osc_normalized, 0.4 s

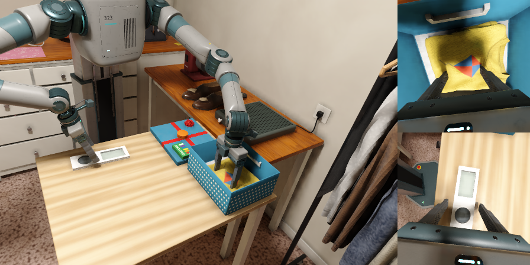R 332 -280 44, 10 33 -94, 96 -29 0, 95. L 757 53 26, 0 0 -100, 97 -24 0, 100. Base. Camera 1178 -658 765, -53 64 -56, 71 69 12

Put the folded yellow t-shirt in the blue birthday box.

[0.029, 0.061, -0.024, 0.000, 0.000, 0.000, -0.49, 0.021, 0.009, 0.000, 0.000, 0.000, 0.000, -0.56, 0.000, 0.000, 0.000]
